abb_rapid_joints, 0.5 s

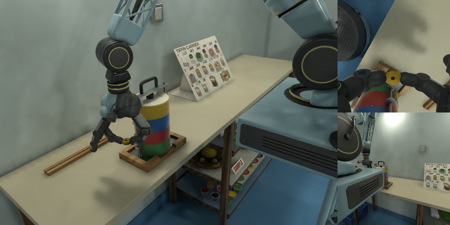R joints -9 35 34 122 -35 33 37, 493 323 144, 0 -1 -100, 86 52 0, 21, tips 0 -24 157, 30 96 176, 0 20 159, -30 105 172. Torso joints 557. Base. Camera -72 759 592, 59 -67 -45, -76 -64 -4
MoveAbsJ [-9.0,34.5,33.5,122.1,-35.4,33.3,37.3], vmax, fine, tool0;
g_MoveTo 20.6;
Set_thumb [0.0,-24.3,157.3];
Set_index [30.3,96.1,176.0];
Set_middle [0.0,19.6,159.5];
Set_ring [-30.3,105.0,172.2];
Set_torso [556.9];
Set_base [0.0,0.0,0.0];

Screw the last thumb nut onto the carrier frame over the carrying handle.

MoveAbsJ [4.5,23.9,46.3,119.8,-23.3,46.1,20.9], vmax, fine, tool0;
g_MoveTo 5.8;
Set_thumb [0.0,-17.6,154.4];
Set_index [30.3,95.6,176.3];
Set_middle [0.0,8.7,154.7];
Set_ring [-30.3,108.0,170.2];
